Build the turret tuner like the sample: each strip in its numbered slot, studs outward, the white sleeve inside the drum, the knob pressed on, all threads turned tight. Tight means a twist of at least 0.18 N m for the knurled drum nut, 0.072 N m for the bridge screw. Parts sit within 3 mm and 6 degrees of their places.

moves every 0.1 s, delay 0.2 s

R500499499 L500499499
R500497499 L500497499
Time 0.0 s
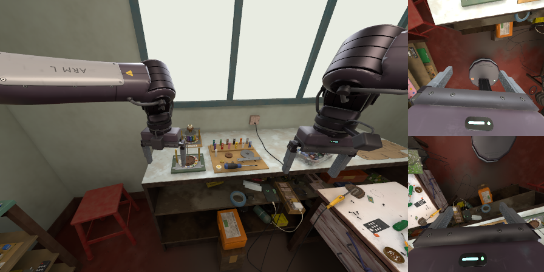C529 R575570321500600500401500511110e602501250 L471580343500600500599500489110e424504283 E506529

R499490499e498491503 L499490499e502492502
R499481498e499482503 L499482499e502483502
R499475498e498477502 L500476498e502478501
R500475498e497477502 L500475498e503478501
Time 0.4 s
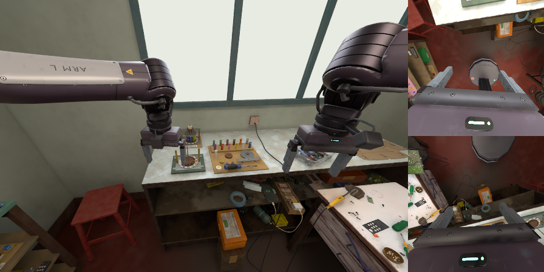C529 R575569321500600500401500511110e602502250 L471580343500600500599500489110e425505282 E506530

R500476499e497478503 L500475499e503479501
R500479499e498480503 L499478499e502480502
R499484499e500482504 L499483499e501482503
R499490499e502487504 L500491499e500487504
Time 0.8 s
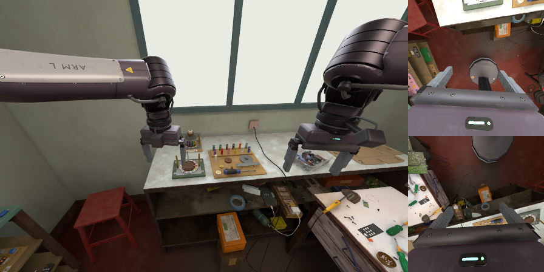C529 R575568321500600500401500511110e601502250 L471578343500600500599500489110e425504282 E506529

L500497498
hold
hold
hold
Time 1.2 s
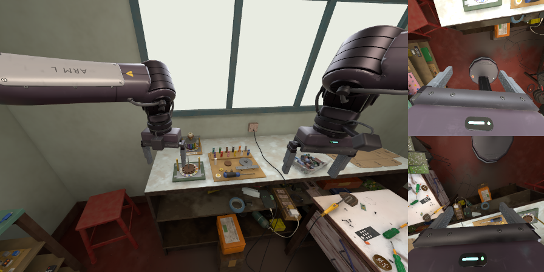C529 R575570321500600500401500510110e602501250 L471581343500600500599500489110e424504283 E506529

hold
B502500502
B506501506
B512502512
B519503519
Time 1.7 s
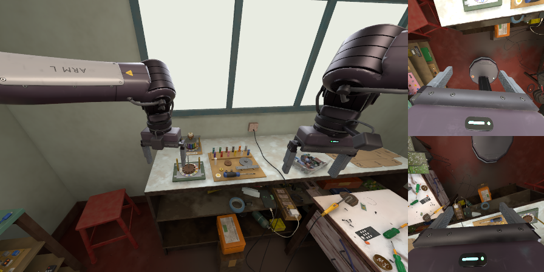C529 R575569321500600500401500511110e602501250 L471580343500600500599500489110e424504283 E506529

B525504525
B530505530
B534506535
B538506539
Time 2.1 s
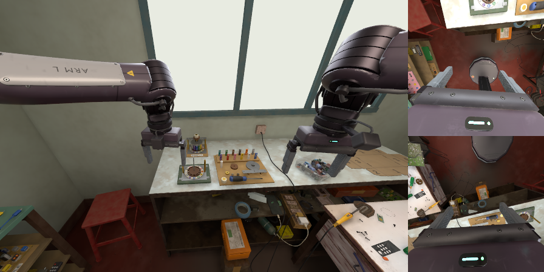C529 R575569322500600500401500511110e602501251 L471580344500600500599500489110e424504284 E506529

L498499498 B542507543
B545508546
B548509548
B549509550
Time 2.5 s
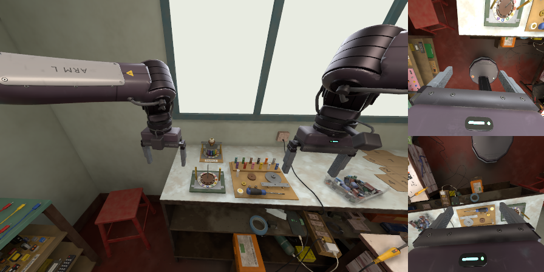C529 R575569321500600500401500511110e602501251 L471580343500600500599500489110e424504283 E506529

B550509551
B550509552
B550509551
B548509549
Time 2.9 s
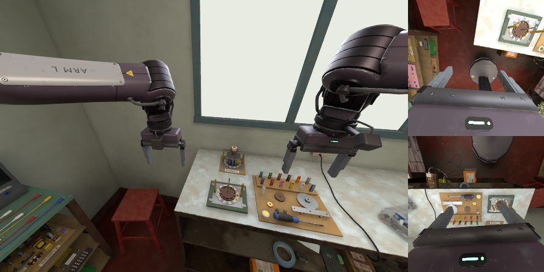C529 R575570321500600500401500511110e602501250 L471580343500600500599500489110e424504282 E506529

B545508546
B543508544
B540507540
B535506536
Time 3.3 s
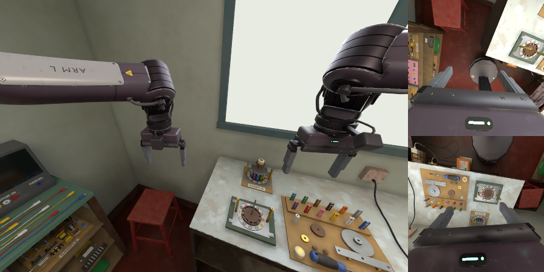C529 R575569321500600500401500511110e602501249 L471580343500600500599500489110e424504282 E506529

B530505531
B525504526
R500499497 B520503520
B514502514
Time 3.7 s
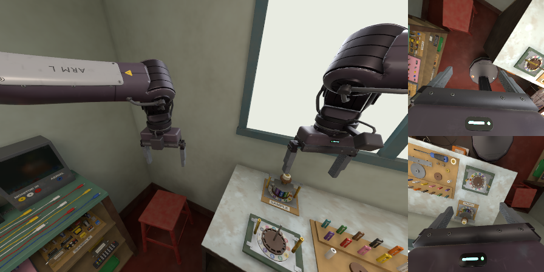C530 R575569320500600500401500511110e602501249 L471580343500600500599500489110e424503281 E506529

B508501508
hold
hold
hold
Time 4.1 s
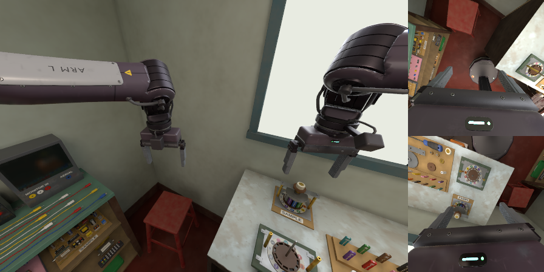C530 R575569320500600500401500511110e603501249 L471580342500600500599500489110e424503281 E506529

E488503
E464511
E432520
E400530
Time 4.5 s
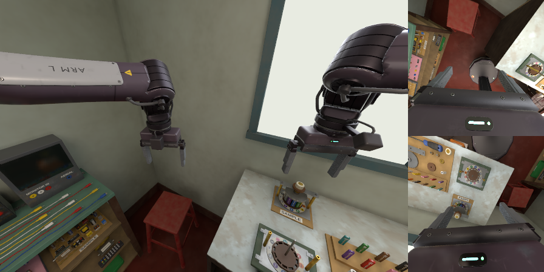C529 R574569322500600500400500510110e602501251 L470580343500600500600500490110e424504282 E506530

E374538
E358543
E352544
E358542
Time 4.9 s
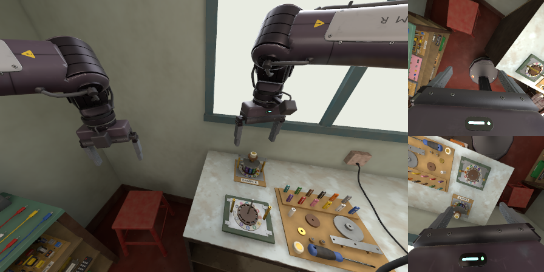C536 R536567341500600500404500473110e587499285 L431578323500600500596500527110e410501249 E485536

E376537
E404529
E438519
hold
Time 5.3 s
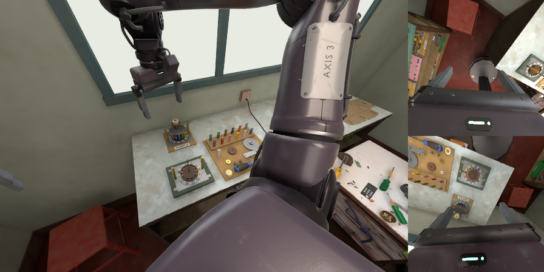C546 R465564341500600500438500422110e540495325 L390574265500600500563500578110e416498193 E449547

hold
hold
hold
hold
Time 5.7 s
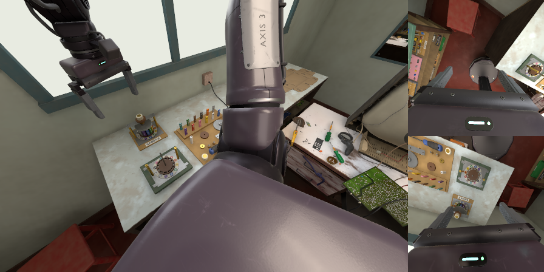C550 R443562331500600500455500410110e519494331 L386573241500600500545500589110e426497176 E437550

hold
R505503504500498500460e502499499
R511507509500496500460e509497498
R520513518500493500460e518498498
R528519526500490500460e523504505
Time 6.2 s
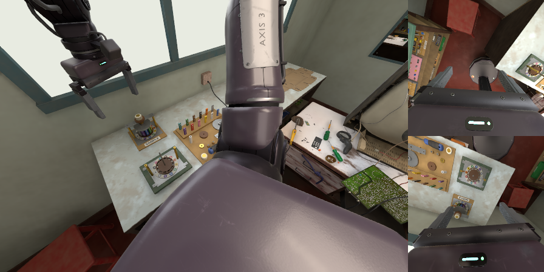C550 R443563332500600500457500410110e520494331 L386573241500600500544500590110e427497176 E437550

R534524533500487500460e526511513
R537527537500486500460e528513514
R538529538500485500460e527509506
R539528537501485500460e525509504
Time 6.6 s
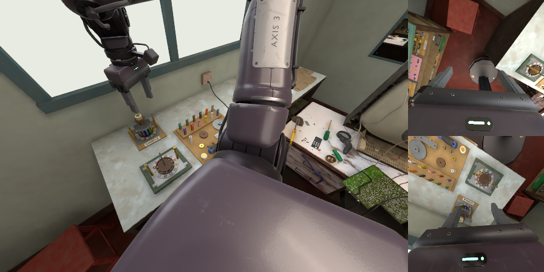C550 R456573345500600500473500404070e530496334 L386573241500600500544500590110e427497176 E437550

R539527536501485500460e523513506
R538527536501485500500e520514507
R538528537501486500500
R538527538501486500466
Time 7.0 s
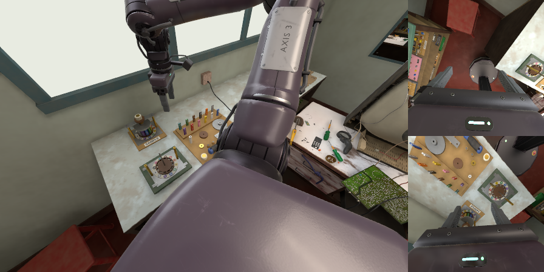C550 R473586361500600499496499400063e543501337 L386573240500600500544500590110e426496176 E437550

R539527538501485499500
R539527538501485499500
R538527538501485500500
R538527537501485500500
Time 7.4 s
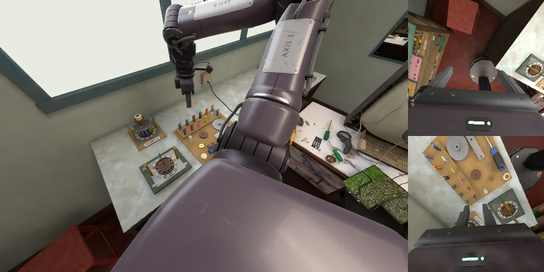C550 R489598378500600499519499402025e550508339 L386573240500600500544500590110e426497175 E437550

R538527537501485500500
R538527538501485500500
R538527538501485500500
R538527536501486500500
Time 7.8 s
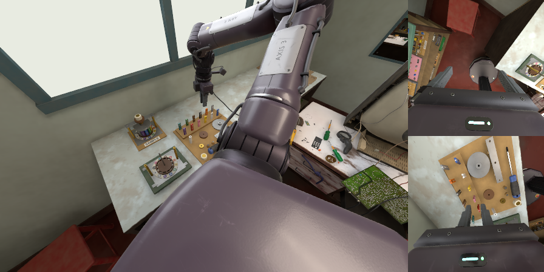C550 R503609393500600499538499407022e552512342 L386573240500600500544500590110e426497175 E437550

R535524533501487500500
R530520529501488500500
R521514521501491500500
R513509512501495500500
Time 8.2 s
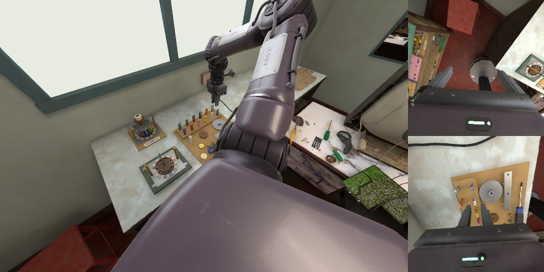C550 R521623411500600499559499419022e549518346 L386573240500600500544500590110e426497175 E437550

R506503505
hold
hold
hold
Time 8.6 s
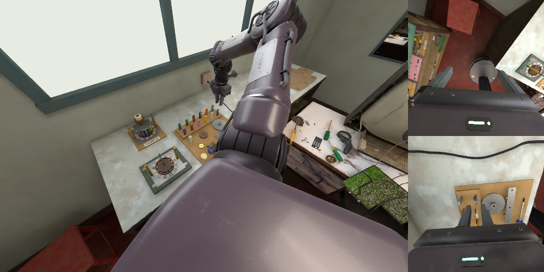C550 R526627416500600499564500423022e547523349 L386573240500600500544500590110e426497175 E437550

hold
hold
R500498498
R500497497
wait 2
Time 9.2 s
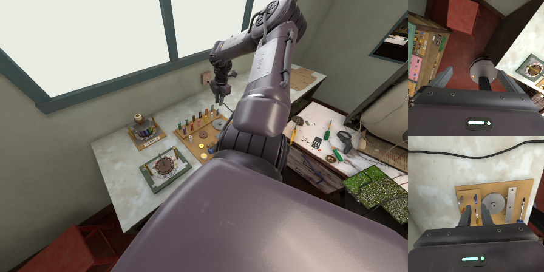C550 R525627416500600500564500423022e547522349 L386573240500600500544500590110e426497175 E437550

hold
R501504498
R500509498
R500512498
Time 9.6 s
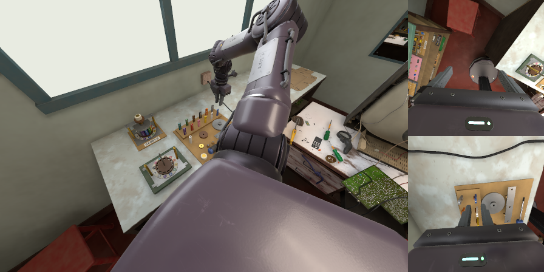C550 R525626416500600500564500423022e548522349 L386573240500600500544500590110e426497175 E437550

R501513499
R501512498
R500508498
R500503498
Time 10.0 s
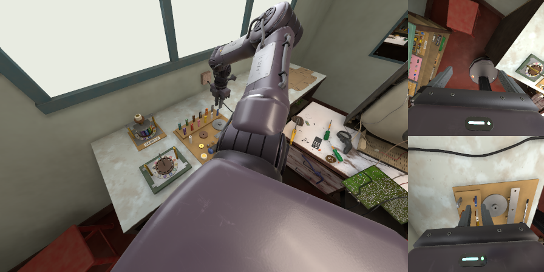C550 R525632416500600500564500423022e547525351 L386573240500600500544500590110e426497175 E437550

hold
hold
R501501499
R501504499
R502508499500499500500
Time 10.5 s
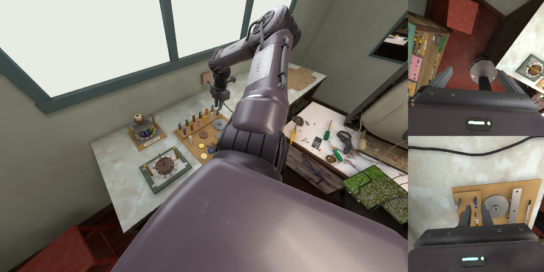C550 R525634416500600500564500423022e548527351 L386573240500600500544500590110e426497175 E437550

R502510499
R502509499
R501506499501500500500
hold
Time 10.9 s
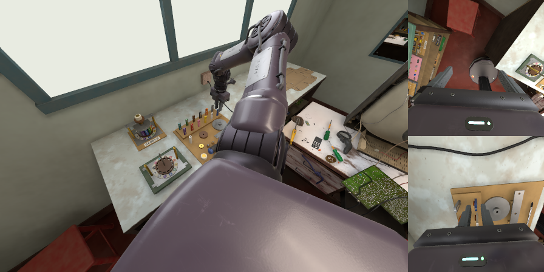C550 R526638416500600500565500424022e547529352 L386573240500600500544500590110e426497175 E437550

R501500498500500500478
hold
hold
hold
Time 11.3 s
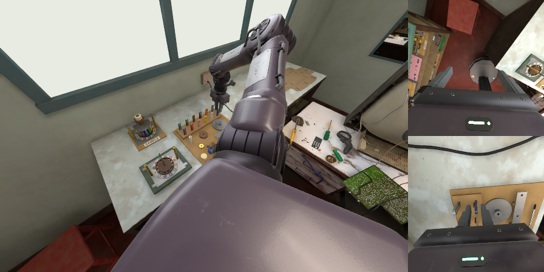C550 R526640416500600500565500424022e547531353 L386573240500600500544500590110e426497175 E437550

hold
hold
hold
R501496498
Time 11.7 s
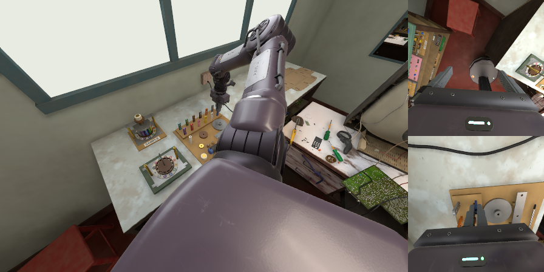C550 R526640416500600500565500424005e547531353 L386573240500600500544500590110e426497175 E437550

R501492498
R501483498
R500474497
R497466493
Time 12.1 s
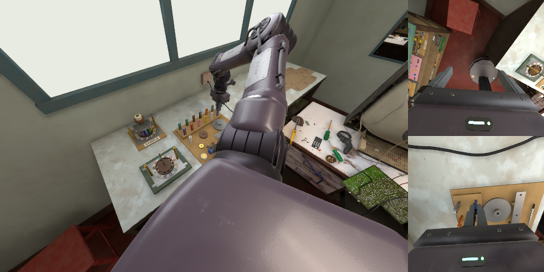C550 R526639416500600500565500424005e547530352 L386573240500600500544500590110e426497175 E437550

R493462486
R486466475e505474485
R479475464e507476484
R473484455e509482485
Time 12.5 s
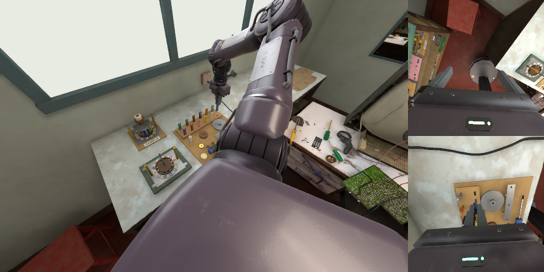C550 R523624413500600500564500424005e549521348 L386573240500600500544500590110e426497175 E437550

R469490450e510487487
R468492448
R468492448
R468492448
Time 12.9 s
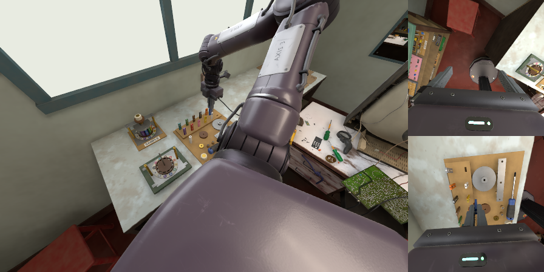C550 R511617393500600500564500424005e553512341 L386573240500600500544500590110e426497175 E437550

R468492448
R468492447e497500501
R468492447e493501504
R468492448e489502508
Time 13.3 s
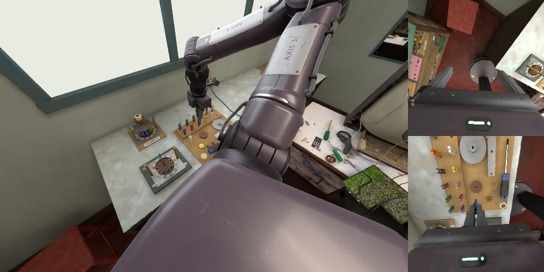C550 R499615374500600501565500424005e556510338 L386573240500600500544500590110e426497176 E437550

R468493448e483502511
R468493448e476499510
R467492448e469494508
R467493449e463489504
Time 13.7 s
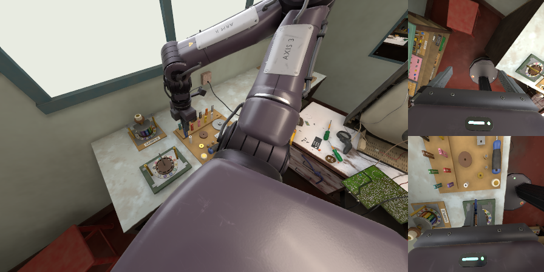C550 R483611348500600501565500424005e552510341 L386573241500600500544500590110e426497176 E437550

R469495450499501500500e458486500
R474502458e459488498
R480512467e462499504
R488525480e467512512
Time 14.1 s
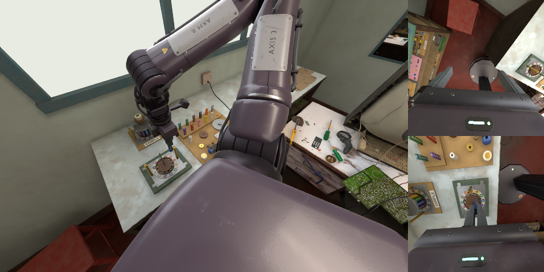C550 R471609330500600501564500423005e537506342 L386573241500600500544500590110e426497176 E437550

R494534491e471515512
R498537497e475517511
R500534499e480523514
R501527499e485520512
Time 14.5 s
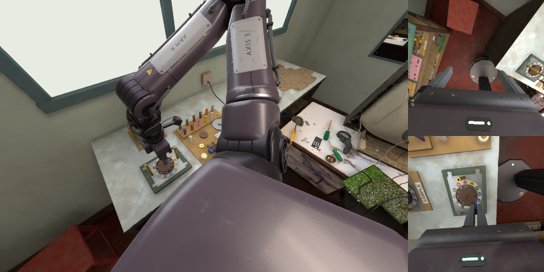C550 R465621320501600500564500423005e523508345 L386573241500600500544500590110e427496176 E437550

R501520499
R501512499
R501505499
R500501500
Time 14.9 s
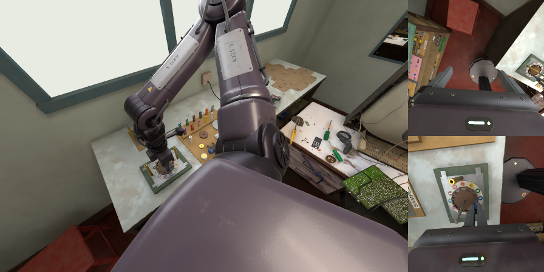C550 R465632320500600500564500423005e516516349 L386573240500600500544500590110e427497175 E437550

hold
hold
hold
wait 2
R502500499
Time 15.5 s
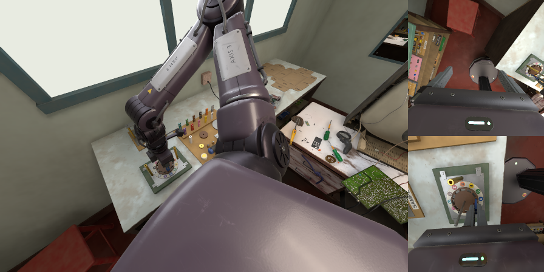C550 R464633320500600500564500423005e515517349 L386573240500600500544500590110e426497176 E437550

hold
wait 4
R501500499500499501500
R501502499
R501504500
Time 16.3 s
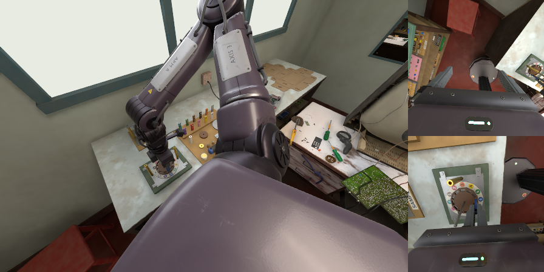C550 R465633320500600500564500423005e515517350 L386573240500600500544500590110e427497176 E437550

R500504500
R500504499
R501504499
R501503499
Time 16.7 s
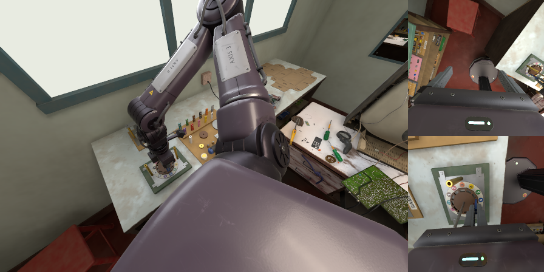C550 R465635320499600500565500424005e515518350 L386573240500600500544500590110e426497176 E437550

hold
hold
hold
R501499499501500500510
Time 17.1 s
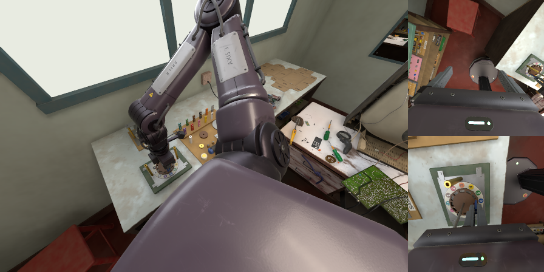C550 R465637320499600500565500424005e514518350 L386573240500600500544500590110e427497176 E437550

R501499499501500500508
hold
hold
hold
hold
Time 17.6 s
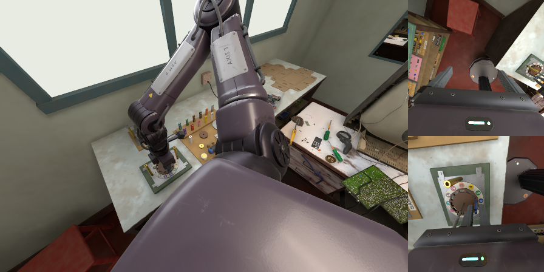C550 R465636320499600501565501424015e513518350 L386573240500600500544500590110e427497176 E437550

R500497499
R500492499
R501481499
R501468500
